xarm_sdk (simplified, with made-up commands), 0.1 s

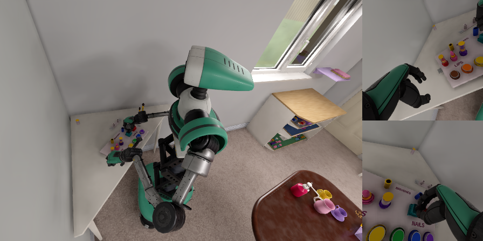R 325 -214 73, 1 2 -100, 72 -69 -1, 12, tips 15 33 124, 24 60 125, 6 60 125, -10 41 57, -22 42 52. L 375 74 122, 0 0 -100, -90 43 0, 38, tips 15 -21 125, 24 -73 126, 6 -73 126, -10 -40 66, -21 -39 60. Base. Camera 292 571 1019, -28 -66 -70, -96 16 23
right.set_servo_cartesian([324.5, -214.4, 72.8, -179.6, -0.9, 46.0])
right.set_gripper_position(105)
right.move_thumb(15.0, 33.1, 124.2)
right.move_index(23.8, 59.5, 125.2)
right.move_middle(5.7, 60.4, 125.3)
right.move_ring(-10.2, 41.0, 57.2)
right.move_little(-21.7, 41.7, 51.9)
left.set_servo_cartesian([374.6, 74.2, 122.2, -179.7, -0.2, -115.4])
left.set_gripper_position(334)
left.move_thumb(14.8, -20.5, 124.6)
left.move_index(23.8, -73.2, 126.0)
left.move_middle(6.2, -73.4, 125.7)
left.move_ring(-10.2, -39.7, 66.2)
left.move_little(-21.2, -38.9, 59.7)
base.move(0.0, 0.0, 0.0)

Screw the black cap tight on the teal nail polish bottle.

right.set_servo_cartesian([324.5, -214.5, 72.5, -179.7, -0.2, 26.0])
right.set_gripper_position(2)
right.move_thumb(15.0, 32.1, 124.2)
right.move_index(23.8, 60.5, 125.2)
right.move_middle(5.7, 60.4, 126.3)
right.move_ring(-9.2, 40.0, 58.2)
right.move_little(-21.7, 40.7, 52.9)
left.set_servo_cartesian([375.2, 73.6, 122.2, -179.8, -0.2, -115.4])
left.set_gripper_position(335)
left.move_thumb(14.7, -20.1, 124.6)
left.move_index(23.8, -73.3, 126.0)
left.move_middle(6.1, -73.4, 125.7)
left.move_ring(-10.3, -39.8, 66.2)
left.move_little(-21.3, -39.2, 59.3)
base.move(0.0, -0.1, 0.0)
